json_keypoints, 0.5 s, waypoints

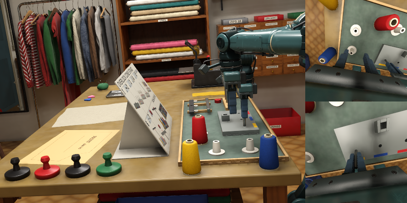R 371 41 72, 1 0 -100, 0 -100 0, 9. L 432 230 152, 0 0 -100, 0 -100 0, 46. Base. Camera 539 1387 476, 12 -96 -24, -99 -10 -10
{"right": {"points": [369.7, 41.1, 191.7, 371.1, 55.2, 71.7, 371.3, 26.3, 71.7]}, "left": {"points": [431.9, 229.7, 272.3, 432.3, 197.3, 152.1, 432.3, 263.2, 152.5]}, "base": [0.0, 0.0, 0.000]}

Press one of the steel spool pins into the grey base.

{"right": {"points": [371.0, 40.9, 187.6, 371.4, 50.6, 67.6, 371.6, 30.6, 67.7]}, "left": {"points": [433.6, 230.3, 271.7, 433.8, 197.9, 151.5, 433.8, 263.8, 151.8]}, "base": [-0.1, 0.1, 0.000]}
